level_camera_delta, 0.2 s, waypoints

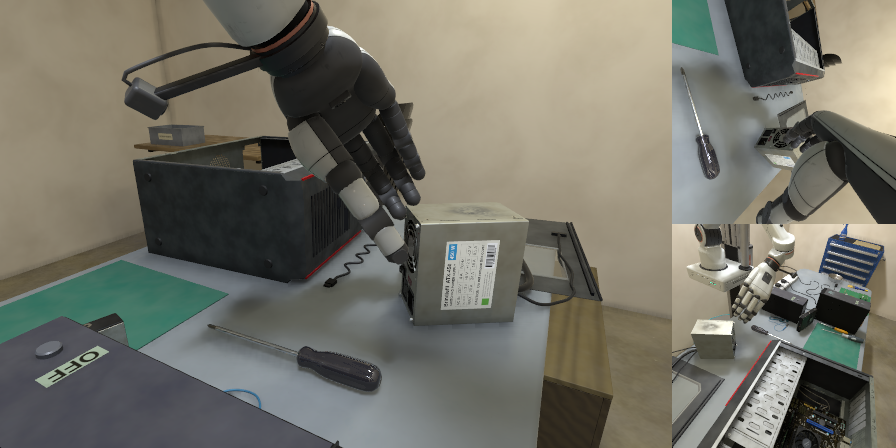R 53 140 399, 54 83 -14, 7 12 99, 125, tips 22 -5 177, 30 141 178, 6 141 178, -18 140 172, -39 140 150. Camera 314, 0 33 95, 100 1 0

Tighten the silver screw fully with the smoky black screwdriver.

R495504497503505507494t500503500i500496500m500494500r500496500l500498502
